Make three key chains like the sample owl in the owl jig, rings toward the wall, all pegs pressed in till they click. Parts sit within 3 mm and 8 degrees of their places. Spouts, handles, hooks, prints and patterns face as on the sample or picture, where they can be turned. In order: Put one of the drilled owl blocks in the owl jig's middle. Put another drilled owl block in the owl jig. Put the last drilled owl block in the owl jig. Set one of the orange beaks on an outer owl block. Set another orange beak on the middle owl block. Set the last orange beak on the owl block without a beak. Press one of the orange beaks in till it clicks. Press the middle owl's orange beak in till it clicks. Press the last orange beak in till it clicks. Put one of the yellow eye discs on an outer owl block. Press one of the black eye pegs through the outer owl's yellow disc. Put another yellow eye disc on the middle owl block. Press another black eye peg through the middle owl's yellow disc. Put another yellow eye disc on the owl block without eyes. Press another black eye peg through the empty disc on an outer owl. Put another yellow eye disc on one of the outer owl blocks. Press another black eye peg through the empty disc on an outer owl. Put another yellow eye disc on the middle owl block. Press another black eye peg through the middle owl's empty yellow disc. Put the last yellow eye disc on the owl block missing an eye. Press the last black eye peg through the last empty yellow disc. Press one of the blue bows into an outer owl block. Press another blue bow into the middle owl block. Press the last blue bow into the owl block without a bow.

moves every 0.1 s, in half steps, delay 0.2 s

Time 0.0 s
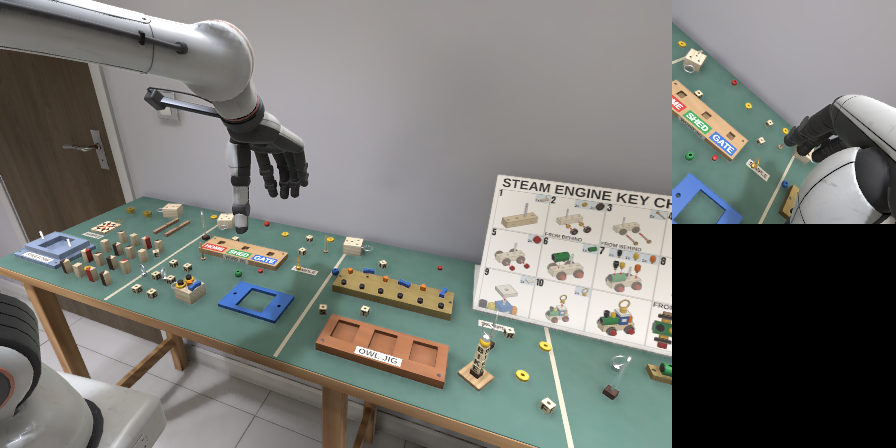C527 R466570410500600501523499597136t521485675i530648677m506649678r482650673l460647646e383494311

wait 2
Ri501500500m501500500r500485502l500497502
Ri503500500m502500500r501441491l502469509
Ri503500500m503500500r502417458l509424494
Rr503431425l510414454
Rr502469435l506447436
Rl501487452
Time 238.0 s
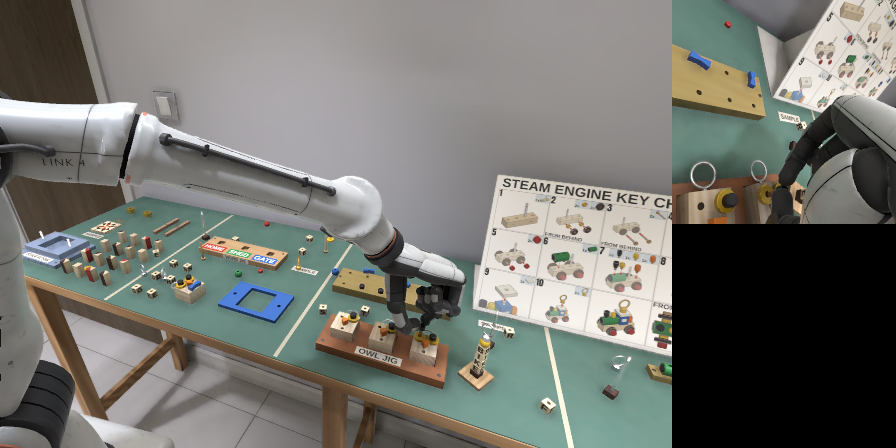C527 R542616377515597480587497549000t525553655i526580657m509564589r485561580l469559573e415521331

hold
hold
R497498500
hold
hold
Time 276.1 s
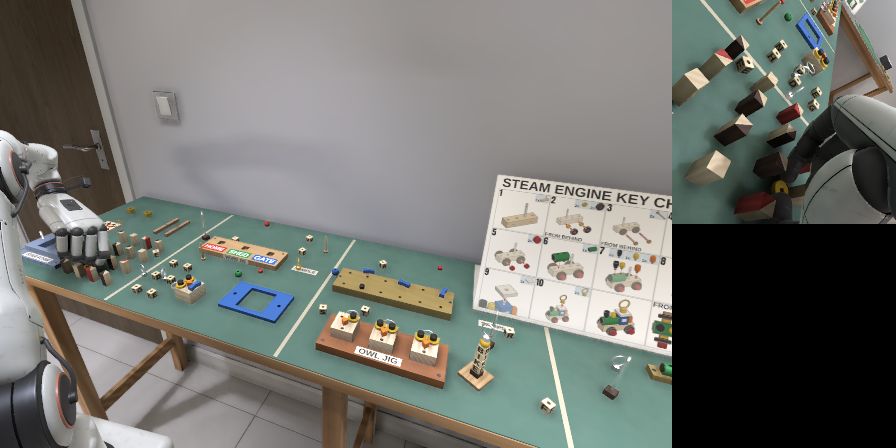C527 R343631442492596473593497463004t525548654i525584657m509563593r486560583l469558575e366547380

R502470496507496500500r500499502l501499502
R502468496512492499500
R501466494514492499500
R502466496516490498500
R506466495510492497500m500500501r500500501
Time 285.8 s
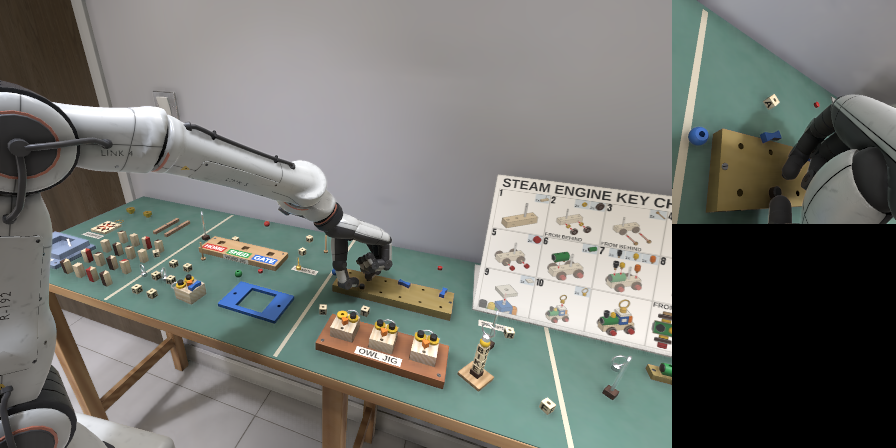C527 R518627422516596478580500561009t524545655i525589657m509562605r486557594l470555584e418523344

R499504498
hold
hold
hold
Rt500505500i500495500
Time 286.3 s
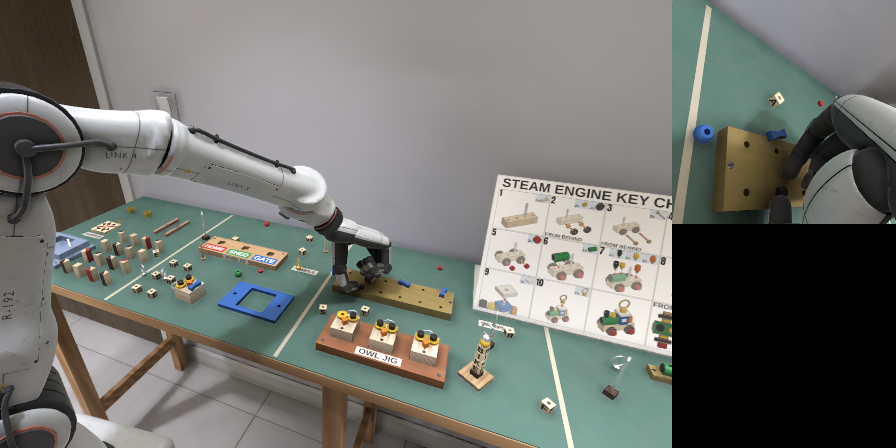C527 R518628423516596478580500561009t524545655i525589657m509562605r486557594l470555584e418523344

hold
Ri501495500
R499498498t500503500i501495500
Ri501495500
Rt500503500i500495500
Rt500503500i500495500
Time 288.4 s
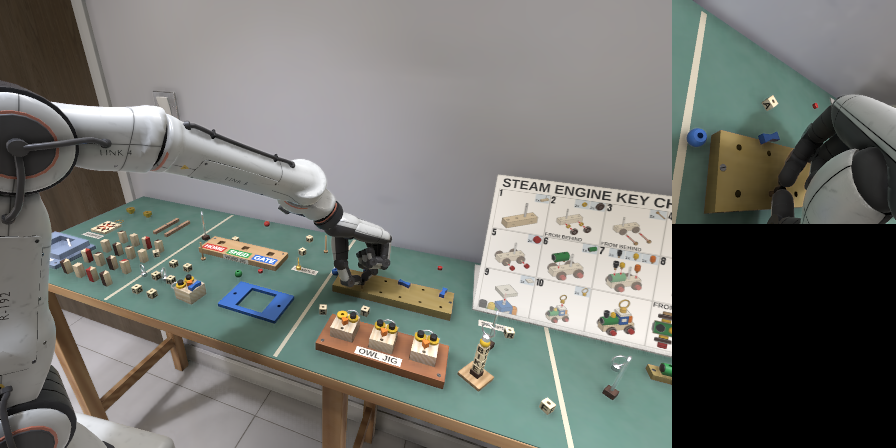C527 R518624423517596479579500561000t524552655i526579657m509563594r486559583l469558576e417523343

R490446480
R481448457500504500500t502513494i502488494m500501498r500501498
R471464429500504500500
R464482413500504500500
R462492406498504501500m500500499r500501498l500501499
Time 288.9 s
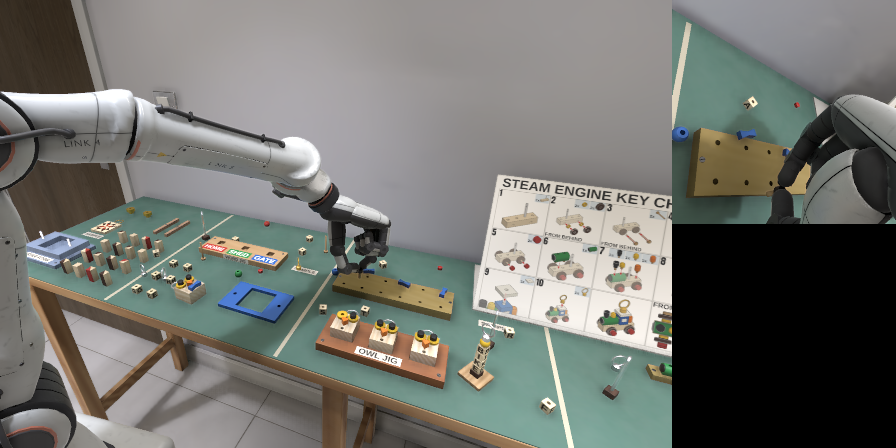C527 R515612414516596479581499559000t524552655i527579657m509564591r486560581l469559574e409520334

R466502416498504501500
R472508427498504501500
R479512446
R487518468
R494516485
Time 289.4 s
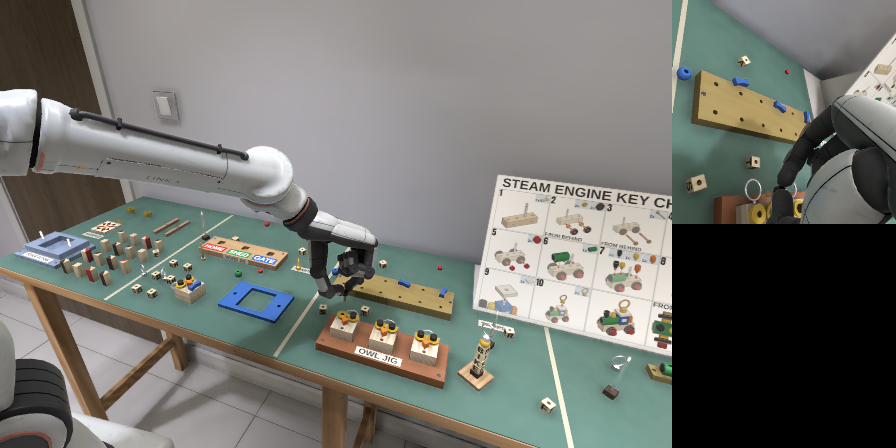C527 R507612394517596479582498557000t524552655i527579657m509564590r486561579l468560573e397519323

R498508494498502501500
hold
hold
hold
hold
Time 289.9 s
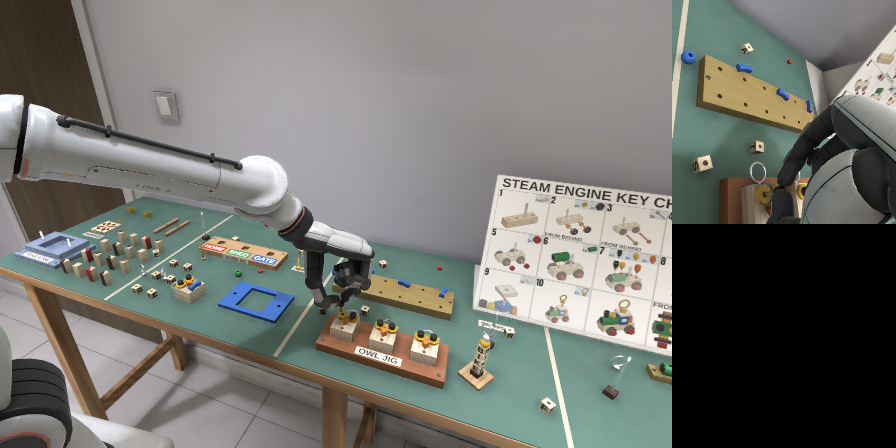C527 R506615391516596478583499556000t524552655i527579657m509564590r486561579l468560573e394519321

R500500500
hold
R498500501
hold
R500500500
hold
R502500499
R503502498500500497500
R503504498
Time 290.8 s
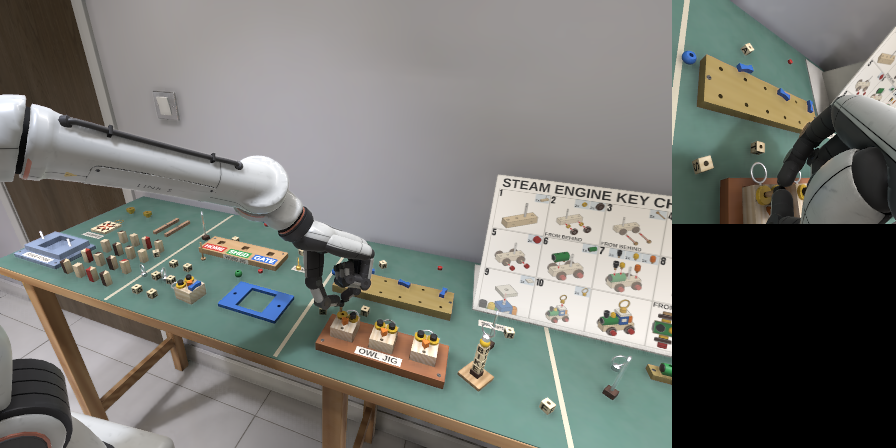C527 R506615391516596478583499556000t524552655i527579657m509564590r486561579l468560573e395519321

R500504497502500499500
R499504498
R500504500
R500506500
hold
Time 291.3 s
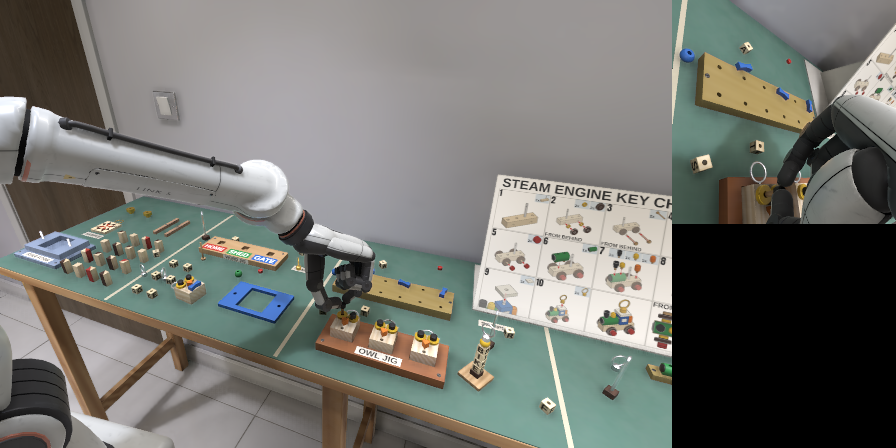C527 R506616391517596478583498556000t524552655i527579657m509564590r486561579l468560573e394519321

R497502500
R498500501
R500500500
hold
hold
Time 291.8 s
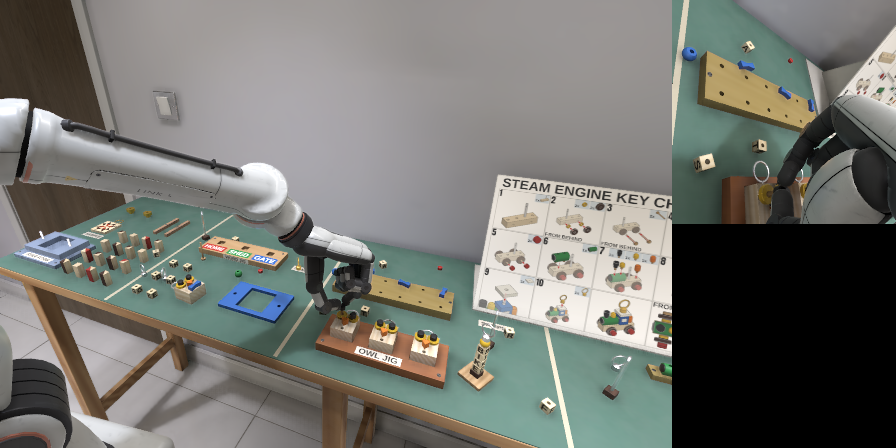C527 R506617391517596478583498556000t524552655i527579657m509564590r486561579l468560573e395519321

R499502498t504519490i503482489r499500500l501499500
R499506498t505524487i504478485
R499508498t505525486
R499510498t505526486i505477485
R500510500
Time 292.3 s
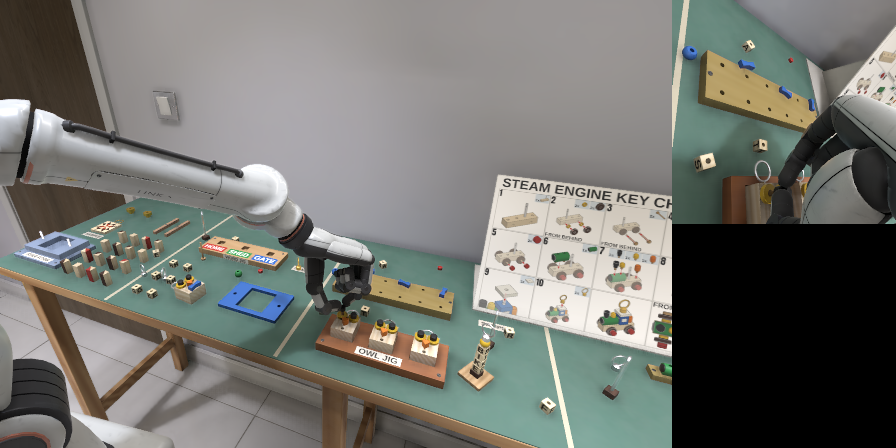C527 R506618391517596479583498556000t524552655i526579657m509564590r485561580l469559573e395519321

R500510500m500500499
hold
hold
R499508498
R499514498
R498516497
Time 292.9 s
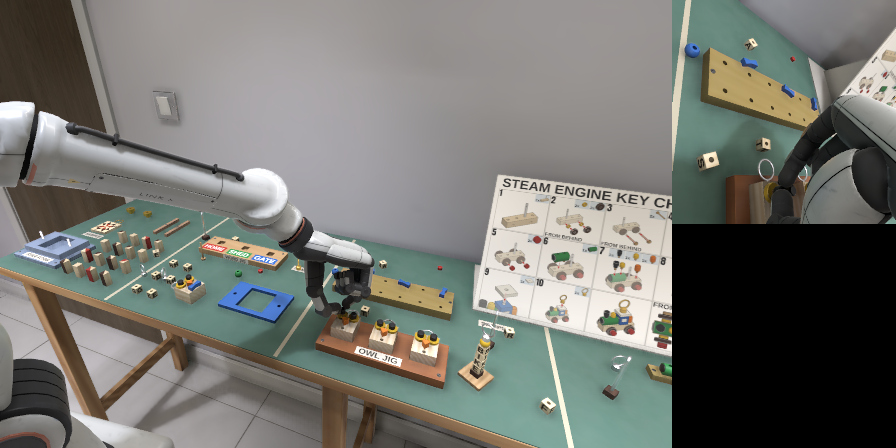C527 R506619391517596479583498556000t524552655i526579657m509564589r485561580l469559573e395519322

R499518496
R499518496
R498520494
hold
Rt504525486i505476485
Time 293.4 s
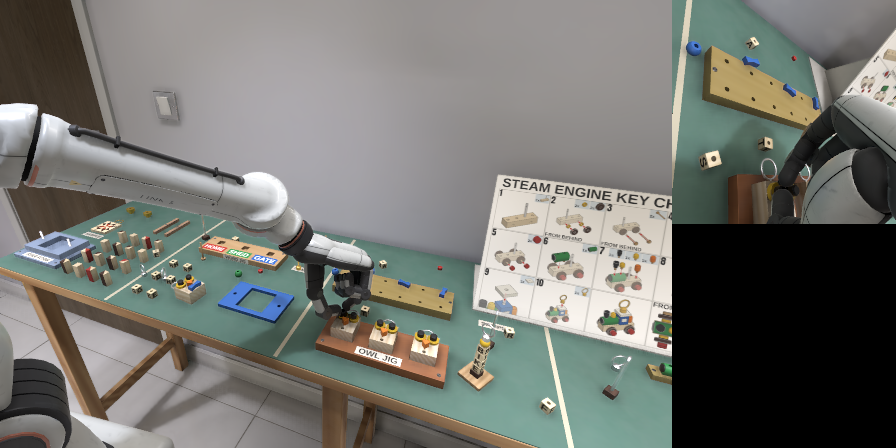C527 R506620391517596479583497556000t524552655i526579657m509564589r485561580l469559573e396519322

hold
R498520494
R498518494t503519490i504481489
R498508497t501507497i501493497
R499500498t500499500i500501500l500500501
R500498500t500498500l500500501
R500498500t500497500i500503500l501500500
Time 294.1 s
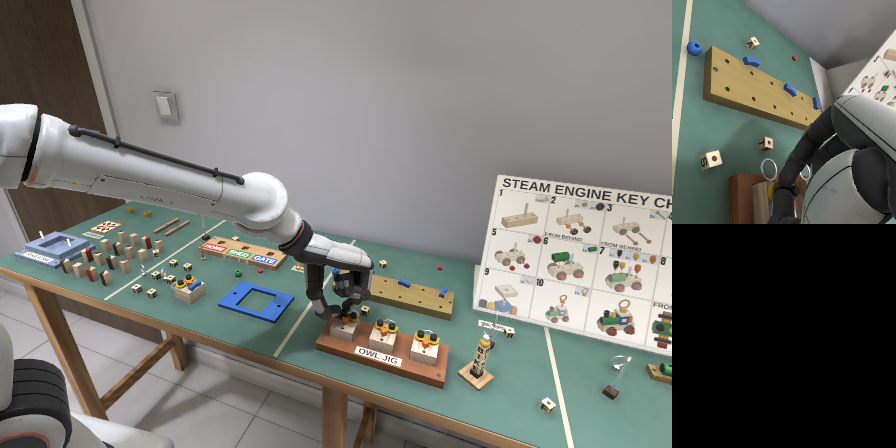C527 R506620391517596479583498556000t523552655i526579657m509564589r485561580l469559573e396519322

Rt500497500l501500500
Rt500494500i499507500m500499505r500499502l501499502
Rt500490500i498511499m500498510r500500505l501497507
R500496500t501493500m500498512r500498506l501499505
R500484500m499500509r501495506l501499503
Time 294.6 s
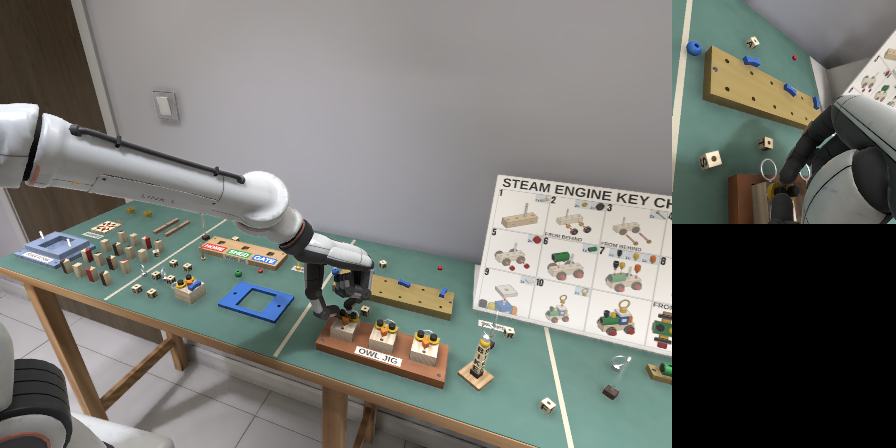C527 R506620391517596478583498556009t523545655i525587657m509562594r485560582l469558576e396519322

R501474502502504499500m499500506r501497506l501498504
R508470521506512501500r500498505l501498506
R519476543508520504500m500500503r500500503
R529486568511526505500r500500503
R538494586515532504500r500501502
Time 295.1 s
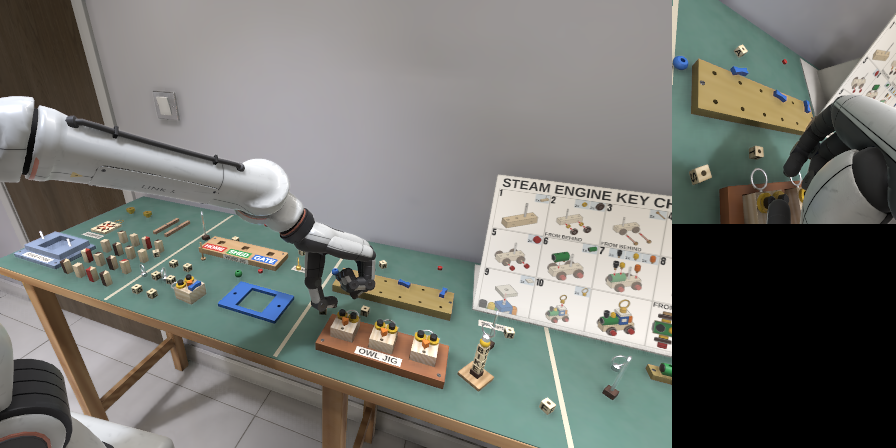C527 R508615396514597481587497549015t524541655i524593656m509561604r486556591l470555584e398519324

R541498594516534501500
R539500595516534501500
R537504596517534500500
R537508589516532498500
R531518574515528497500
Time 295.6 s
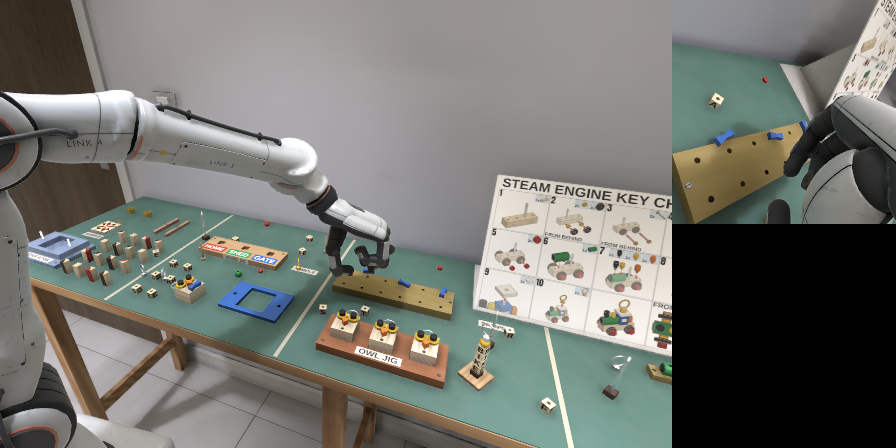C527 R517614419506599490598496522015t524541655i524593656m509561605r486557593l470555584e412521338

R521528554512524496500
R512532533509518496500
R506528518506510495500
R501514504503504498500
R499504498
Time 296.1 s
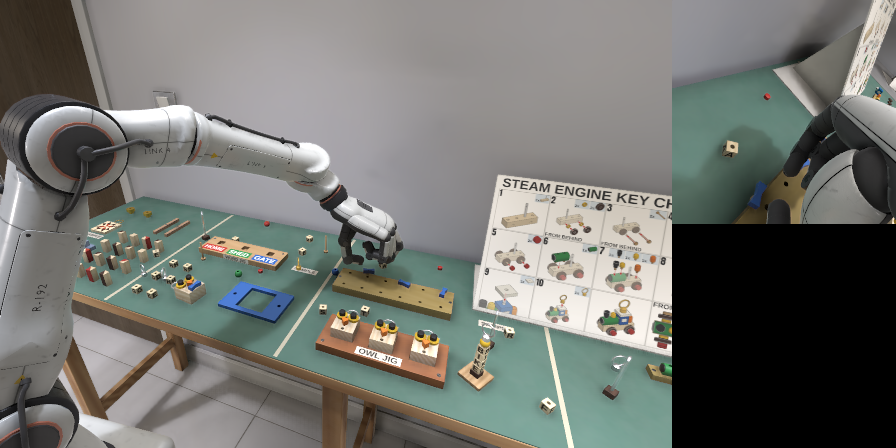C527 R524622435507600499600493498015t524541655i524593656m509561605r486557593l470555584e423528355

hold
hold
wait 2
R498496497
hold
hold
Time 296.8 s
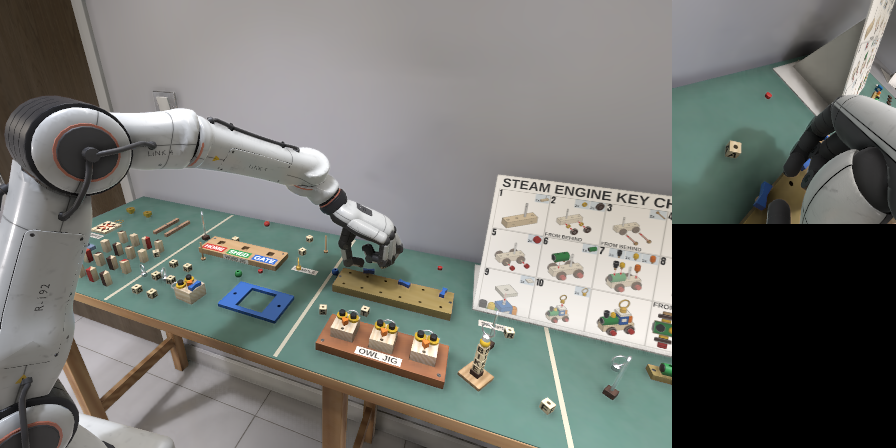C527 R524623435507600500600493497015t524541655i524593656m509561605r486557593l470555584e423528355

hold
R499504506
R498510511
R498516511
R499518508
R499518506
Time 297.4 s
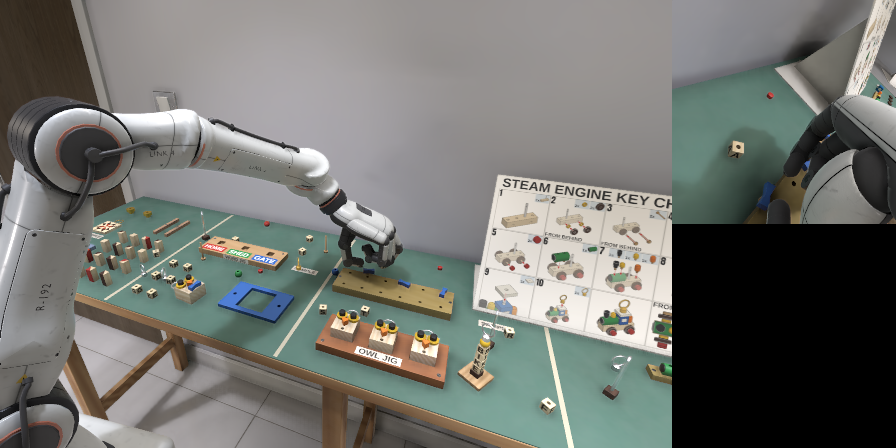C527 R523624437507600500600493497015t524541655i524593656m509561605r486557593l470555584e424529356

R500514503
R500510500
R499506498
hold
hold
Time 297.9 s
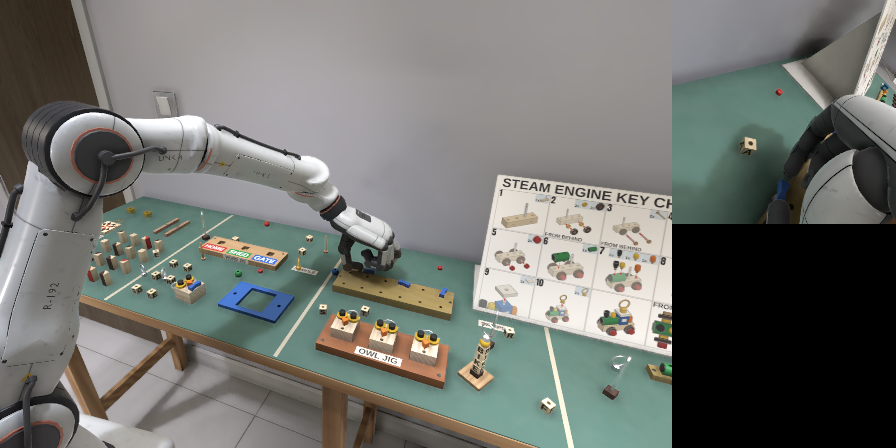C527 R524628438507600499600493497015t524541655i524593656m509561605r486557593l470555584e425530358

hold
hold
hold
hold
hold
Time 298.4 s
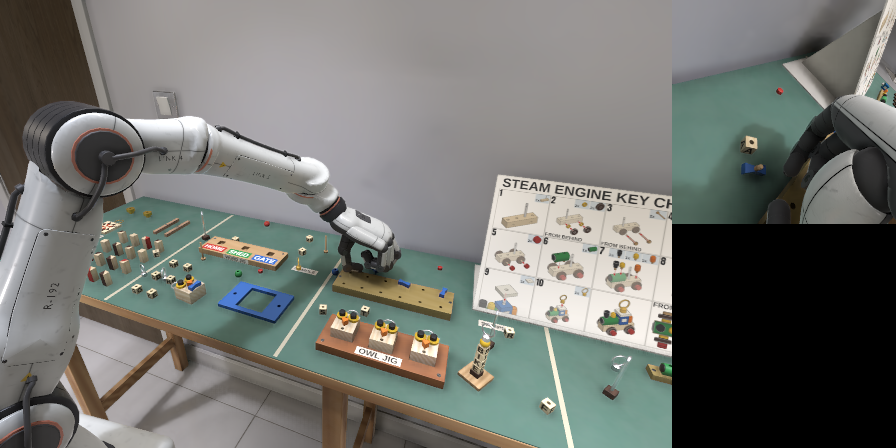C527 R523629438507600500600493497015t524541655i524593656m509561605r486557593l470555584e425530358

Rt500505500i500495500
hold
Ri501495500
Rt500502500i501495500
Ri501495500
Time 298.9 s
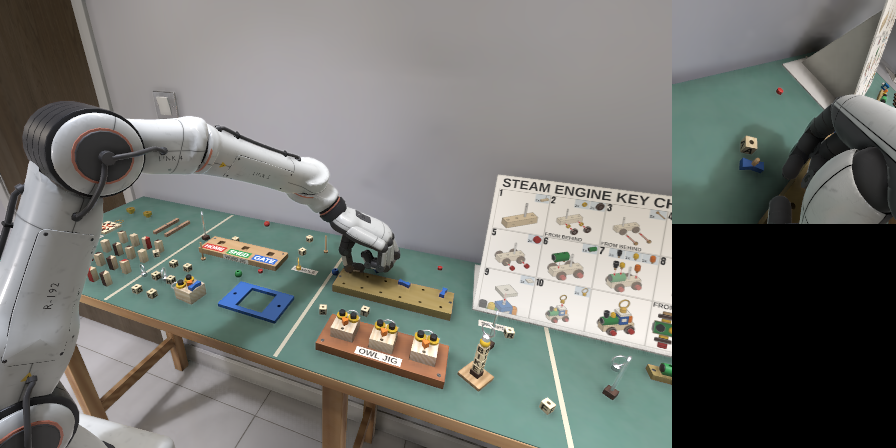C527 R523629438507600500600493497009t524545655i525589657m509561605r486557593l470555584e425530358

Rt500502500i500495500
Rt500503500i500495500
Rt500504500i500495500
Rt500504500i501495500
Rt500504500i501495500
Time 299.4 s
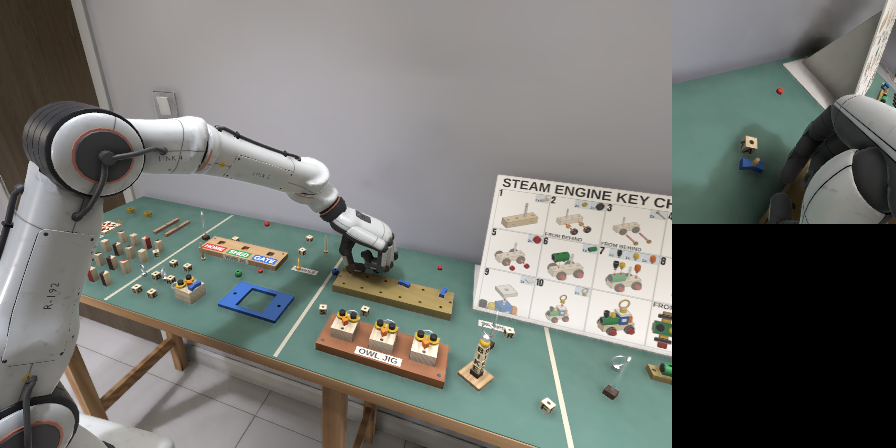C527 R523629438507600500600493497001t524549655i526582657m509562605r486557593l470555584e425530358

Rt500504500i501494500
Rt500504500i500495500
Rt500504500
Rt500504499
Rt500505499
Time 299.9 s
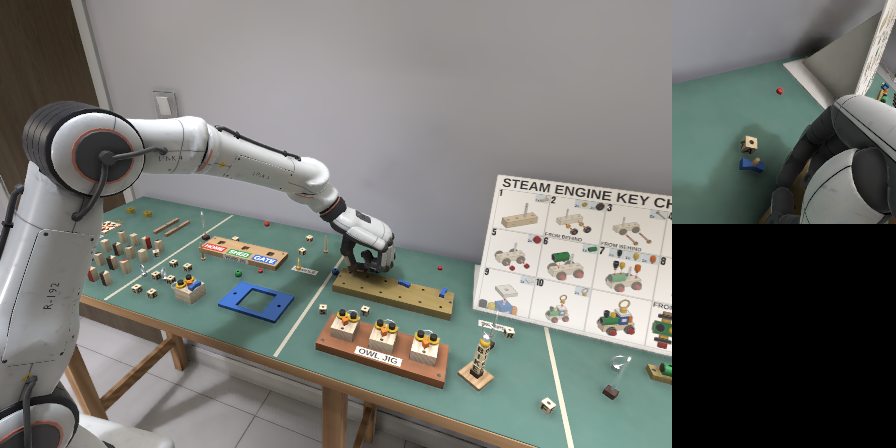C527 R523629438507600500600493497000t524555655i526575657m509562605r486557593l470555584e425530358

Rt500502498i500497498m500500499
Ri501496498m500500496r500501497l501501497
Rm500500495r500500496l501501496
Rm500500496r500500496
R499496498t501501500i500500499
R499488498503504500500t500494500i499508500m500500502r500500501l500500501
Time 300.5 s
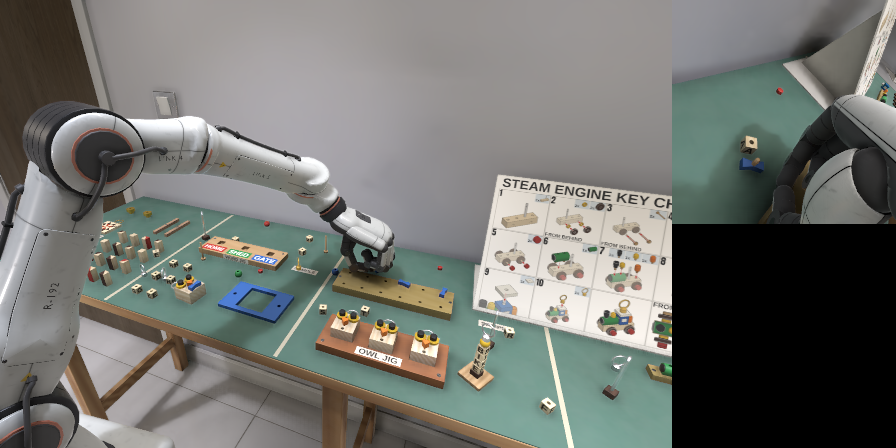C527 R523629438507600500600493497000t524556654i527573657m509562602r486557591l470556582e425530358

R499484498504512499500t500488501i498516500m500500503r500500503l500500503
R499486498506520498500t500486501i498517500m500500503
R498492501510530497500i498511500m500500503r500500503l500500502
R498494504514540495500l500499502
R497496507515546494500
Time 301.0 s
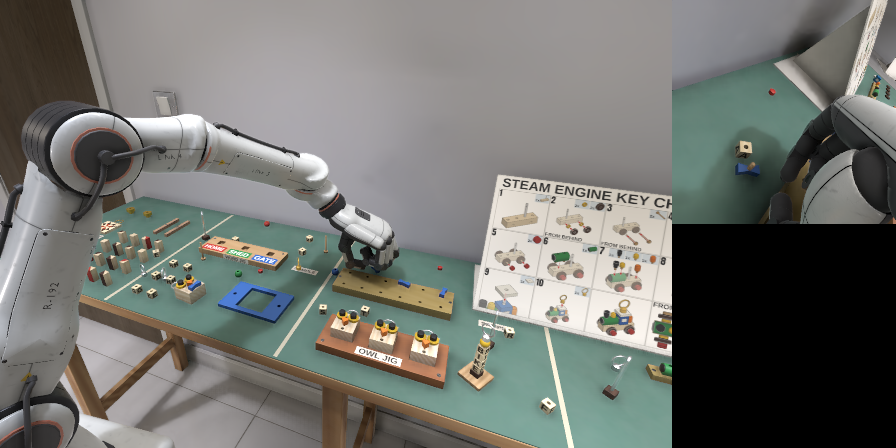C527 R523626438507600502599493489008t524545655i525588657m509562603r486557592l470556583e425530358

R497496510514550492500
R497498510513552491500
R497500512512552489500
R497502512511552487500
R495502514511552487500
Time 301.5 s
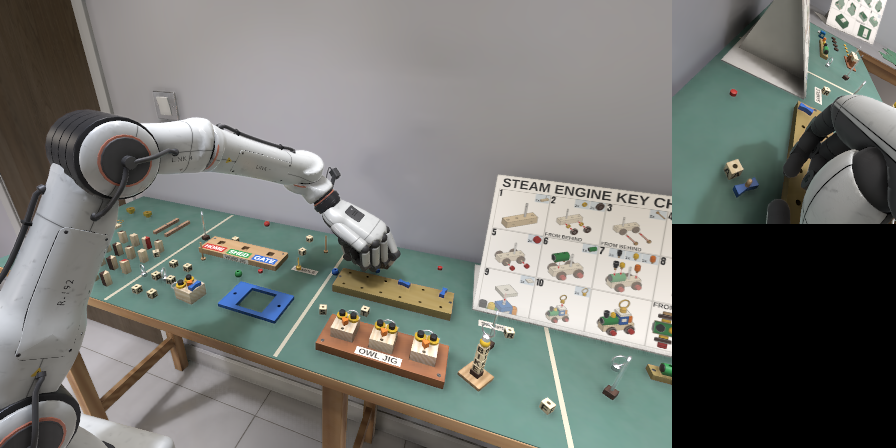C527 R524626441516598511585492447015t524541655i524592657m509561605r486557594l469555585e427534366

R497502512508548487500
R497502512506542488500
R497504510506532491500
R499506506503520493500
R498504501500512497500
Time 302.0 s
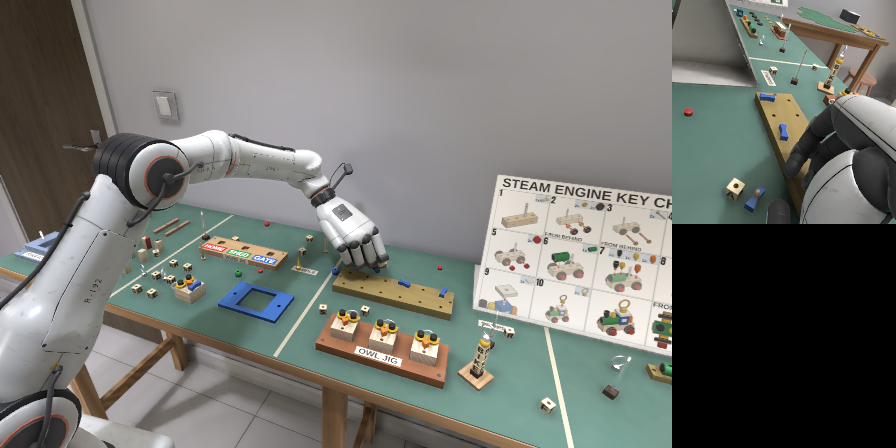C527 R524626444532594508551490415015t525541655i524592657m509561605r486557594l469555585e430544378

hold
R499498498
hold
hold
hold
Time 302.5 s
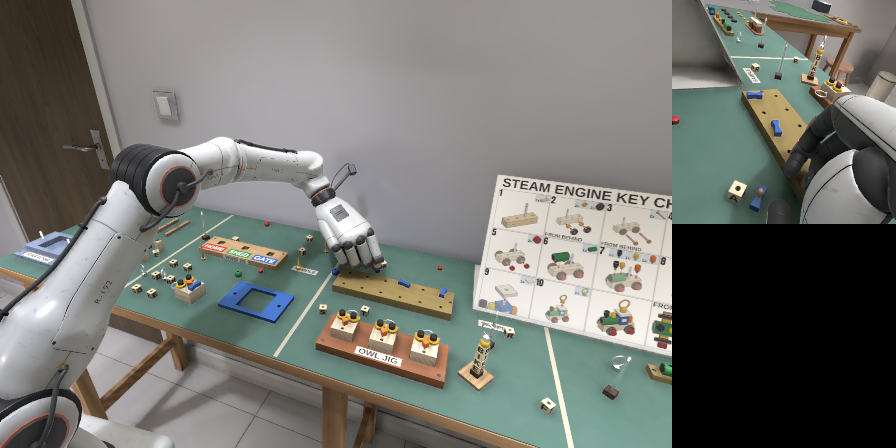C527 R524627445536593506542490410015t525541655i524592657m509561605r486557594l469555585e432548382

R511504505
R521510509
R523518508500502500500
R517518507
R511516505
R506512501
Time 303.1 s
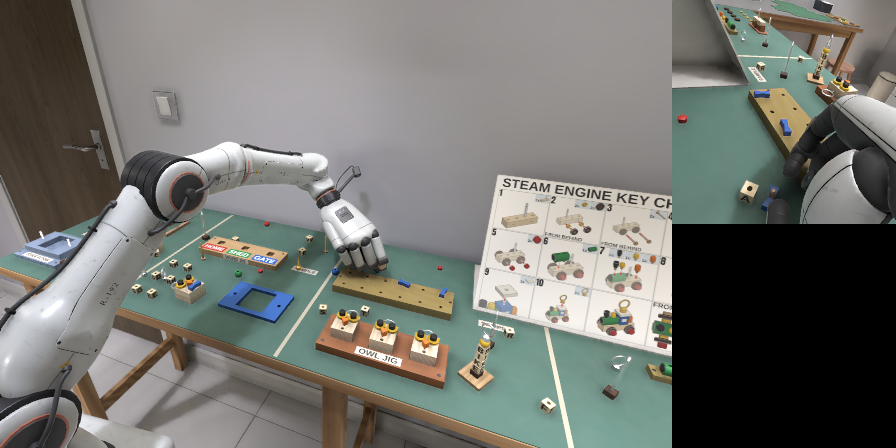C527 R528630447535593505541490409015t525541655i524592657m509561605r486557594l469555585e435553385

R502510499502500499500
R500506500
R499502498
hold
Rt500500499
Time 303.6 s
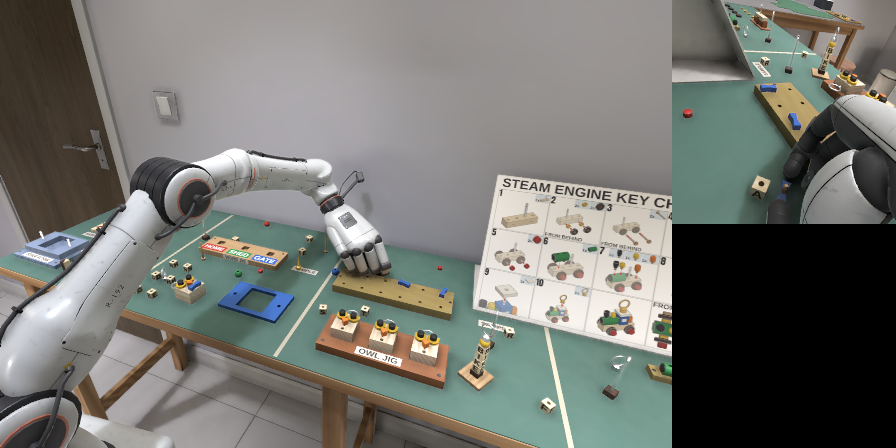C527 R529633448536593506541490409015t525541655i524592657m509561605r486557594l469555585e436555386

hold
Rt500506500i501497500
Ri501495500
Rt500504500
Rt500498500i499500500
Rt500500499i500498499l501501499
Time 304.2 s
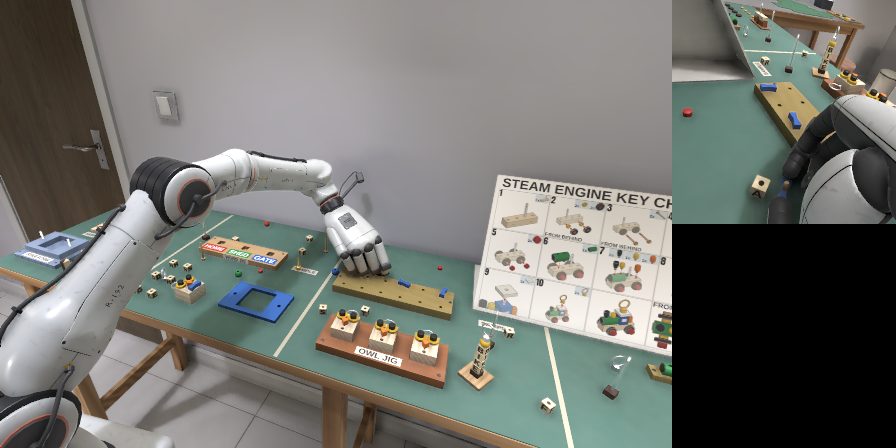C527 R529633448536593506541490409009t525545655i525590657m509561605r486557594l469555585e436555386

Rt500502498i500497498m500500497r500501497l501501497
Rm500500495r500500496l501500496
Rt500503499i500496499r500500496l500500496
Rm500500495r499500496l500500496
Rt501504499i501495499m500500496r499500496l501501496
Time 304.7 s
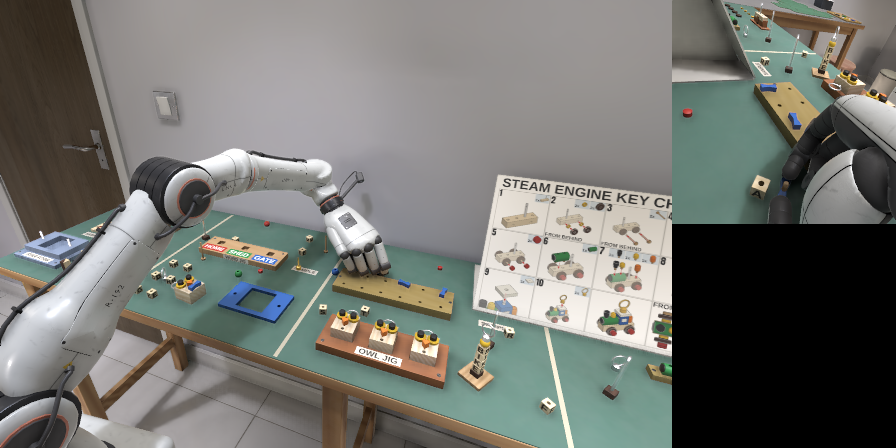C527 R529633448536593506541490409009t525545654i525588656m509562601r486557590l470556582e436555386

Rt500503499i500496499m500500496r500501496
R499498498i500497499m500500496r500501497l500501497
R499492498m500501497l500501498
R499484498r499502498
R499478498
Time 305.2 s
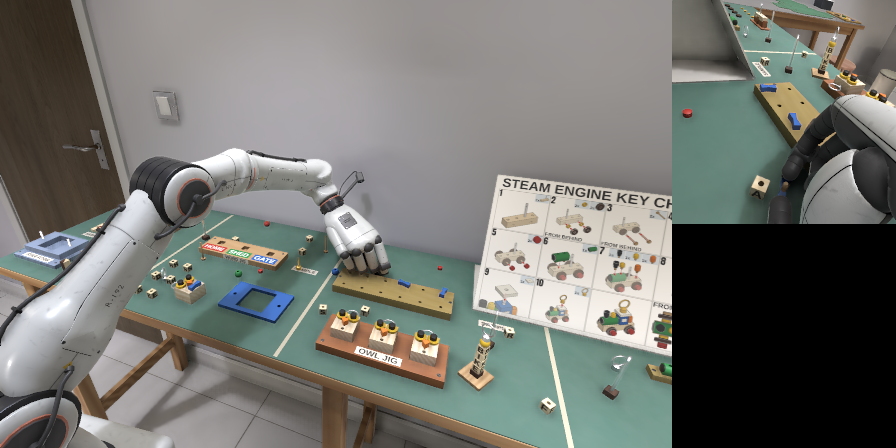C527 R529633448536593506541490409009t525544654i525588657m509562595r486558585l470557577e436554386

R499478498
R499480498498494501500
R500482497498486501500
R500482497497476507500
R502480496495468511500
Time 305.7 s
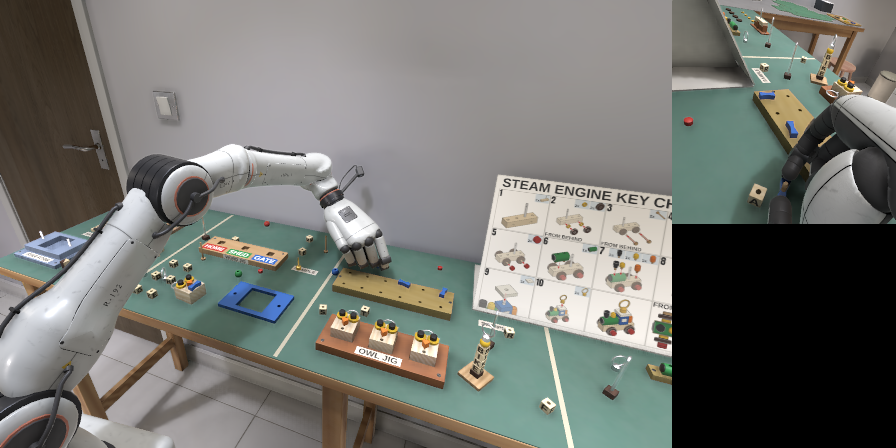C527 R529629448535593506542490410010t524544654i525588657m509563593r486559583l469558576e435553385

R500476493491460514500i501496498m500500499r500501499l500501499
R497474490487454517500t501504499m500501498r500501498l500501498
R495474486484452519500t501505499i501495498m500501497r500501497
R494480485482454520500t501506498i501494498m500501497r500501497l500501498
R491486484478454518500i501494497
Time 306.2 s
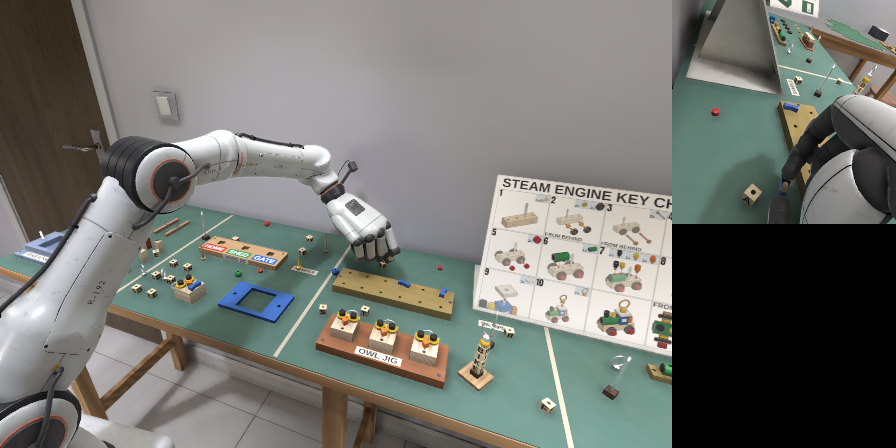C527 R528624447523597509570490429010t524544654i525588656m509563592r486560582l469558575e432543376

R488490484476454518500
R488492484472456515500t500507497i501493497
R487494485471458514500
R485498486467460512500
R484498484464460509500
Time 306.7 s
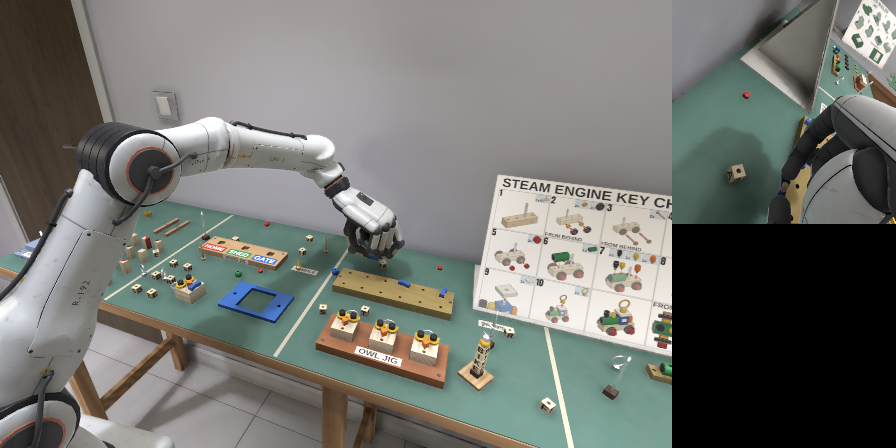C527 R525621442505600493594493467010t525544655i525588656m509564590r486561580l468559573e430538370

R484500484462460505500
R481500484462462502500
R479504485461464501500
R479504485459466498500
R478506484456468494500
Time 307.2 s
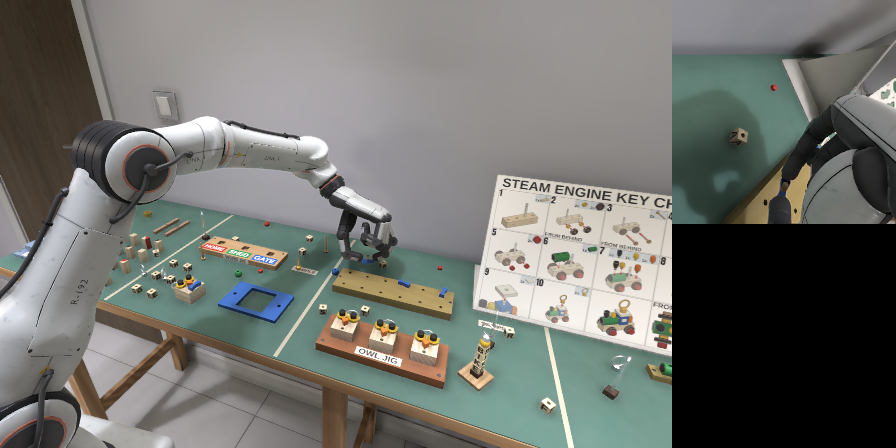C527 R521620436506592461600496506010t525544655i525588657m509564590r486561580l468559573e429537370

R478508484457470492500i501494498m500500499
R481512484461476491500i501493497
R485514489467482489500i501494498
R490514493476488490500t501506498
R494512495484494494500t501505498i501495498
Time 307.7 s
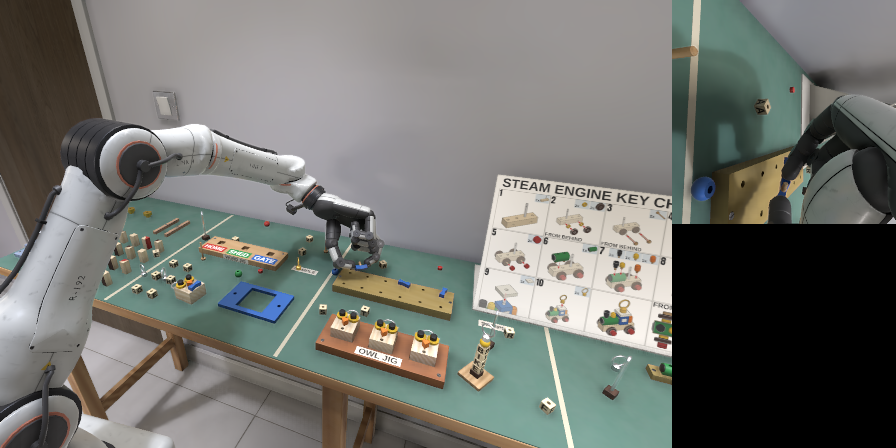C527 R517622431526570434593500536010t525545655i525588657m509564589r486561580l468559573e424537372

R496508495492498499500t500504498m500500501
Rt500503499i501497499m500500503r500500501l501499501
R499498498m500499503r500499502l501499502
R499498498500500500500m500499503r500499502
Ri500497498r500500502l501499502
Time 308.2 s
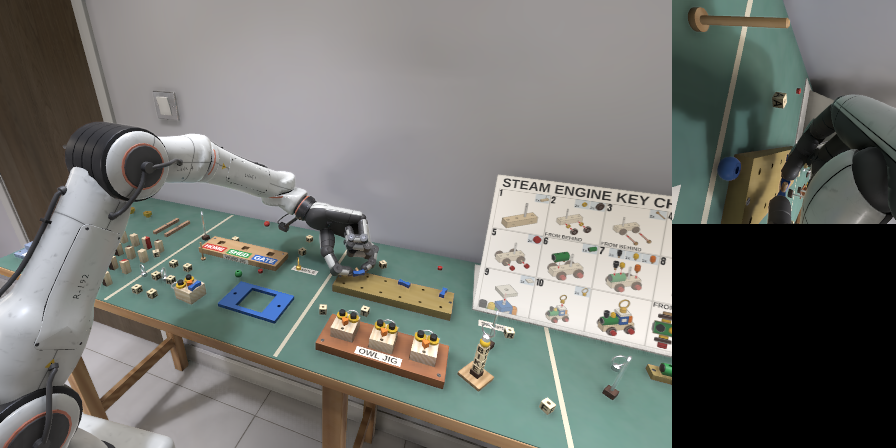C527 R516624430533559427591501541010t525544655i525588657m509564591r486560580l469559573e424539375

hold
hold
R499504498
R500510497
R500512497
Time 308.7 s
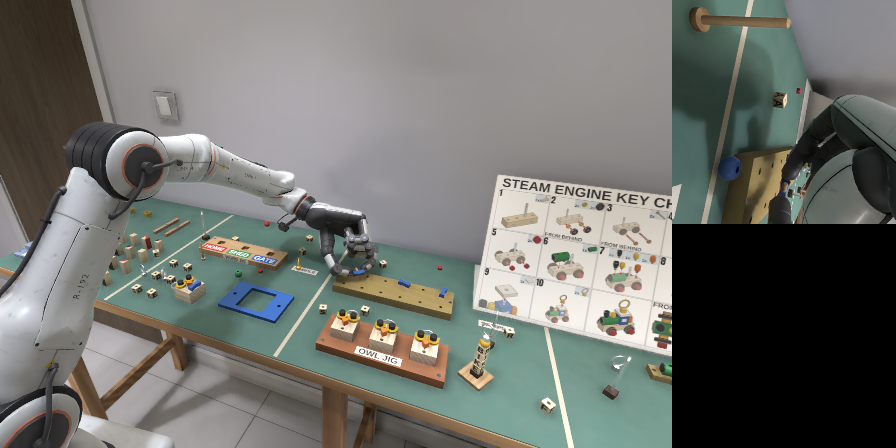C527 R516624430533559427591501542010t525544655i525588657m509563593r486560583l469558575e424539375

R499510498
R499508498
R500506500
hold
R499500498t501504499i501496499m500500501
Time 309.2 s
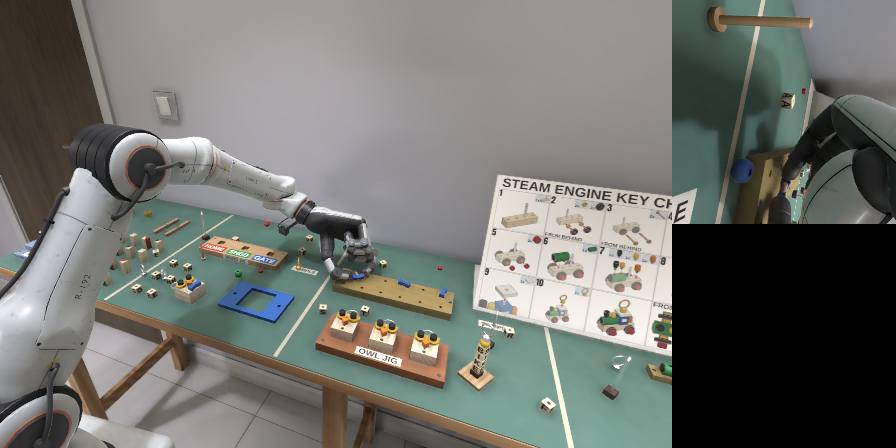C527 R516627429533559426591501541010t524544655i525588657m509563593r486560583l469558575e424540376

Rm500501500r500500499
Rt502505498i501495498m500501498r499500498l500501498
Rt501504498i500496498
Rt500501499i500499499m500499500r500501500l501500500
R499498498t500499500i500501500m500499502r501500501l500499502
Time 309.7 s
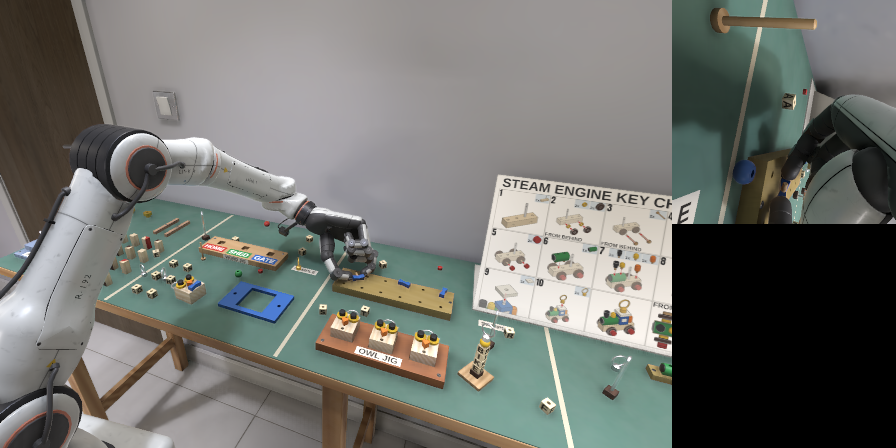C527 R516627430533559427591501542010t524545655i525588657m509564592r486560582l469558574e424540376

Rt500498500i500502500
Rt500497500i500502500r500500501
Rt500497500i500503500
Rt500497500i499504500m500499504r500499503l501500502
Rm500499507r499500504
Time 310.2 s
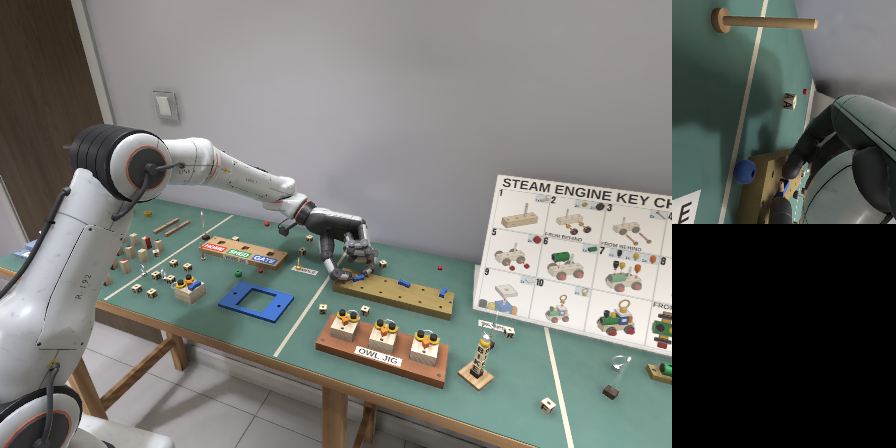C527 R516627429533559426591501541013t524542654i525590657m509563593r486560583l469558576e424540376

R500494497m500500508r499501505l500500502
R500486497m500500507r499501504l500500502
R499478498501500502500r500500503l500500502
R499480498511500505500m499500503r500499502l501500502
R502486496519502509500r500499502l501500502
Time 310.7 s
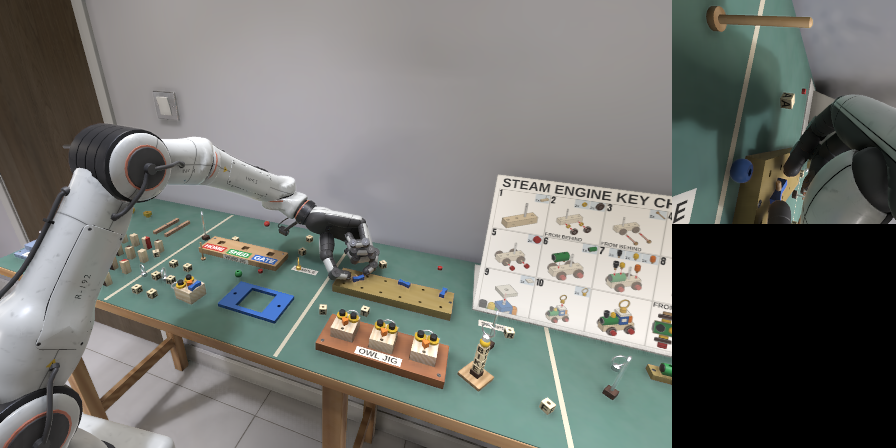C527 R516626429533559427591501542017t524540654i524594657m509562603r485560589l469557579e424539375

R504486492529504513500m500500501r500499502l500500502
R503486490539504516500r500499502l500500502
R503484488548504519500l500500502
R504486485552504521500r500499501
R504488482555504522500r500499501l501499501
